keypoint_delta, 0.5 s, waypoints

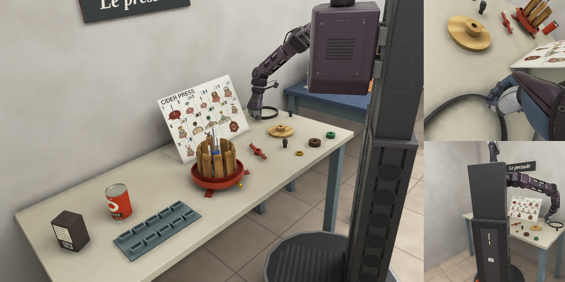R 176 657 1463, 12 97 22, -47 25 -85, 0, tips 13 33 104, 19 44 104, 6 44 104, -8 34 55, -18 33 49. Base. Camera 670, -4 47 88, 100 8 0

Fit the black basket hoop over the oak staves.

R500470499500500502500500502t507538473i496481489m498482488r500500497l501501497 B500500500
